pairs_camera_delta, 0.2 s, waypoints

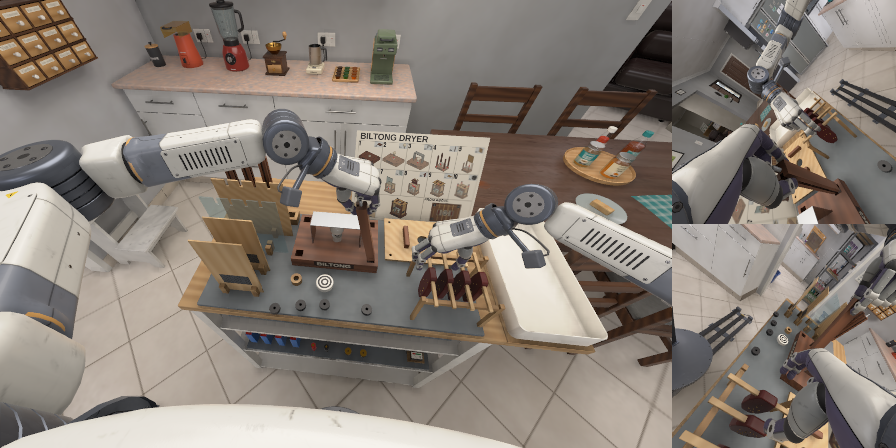R 237 94 586, 0 65 76, -99 -8 7, 67, tips 15 6 124, 24 88 126, 7 88 125, -10 40 66, -21 39 59. L 59 -30 532, 20 50 84, -98 3 22, 8, tips 15 -29 124, 16 -59 125, 7 -45 63, -10 -43 56, -22 -42 51. Base. Head 6 50. Camera 692, 0 -65 -76

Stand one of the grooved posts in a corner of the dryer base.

R: position x=+0 y=+0 z=+0 grip=+1 thumb thumb_x=+0 thumb_y=-1 thumb_z=+1 index index_x=+0 index_y=+0 index_z=+0 middle middle_x=+0 middle_y=+0 middle_z=+0 ring ring_x=+0 ring_y=+0 ring_z=-1 little little_x=+0 little_y=+0 little_z=+0 | L: position x=+2 y=+4 z=+5 rotation rx=-0.2 ry=-0.3 rz=-0.3 grip=-8 thumb thumb_x=+3 thumb_y=-29 thumb_z=-12 index index_x=+5 index_y=+28 index_z=-14 middle middle_x=+0 middle_y=+1 middle_z=+1 ring ring_x=+0 ring_y=+1 ring_z=+0 little little_x=+1 little_y=+1 little_z=+1 | base forward=+0 left=+0 turn_left=+0.0
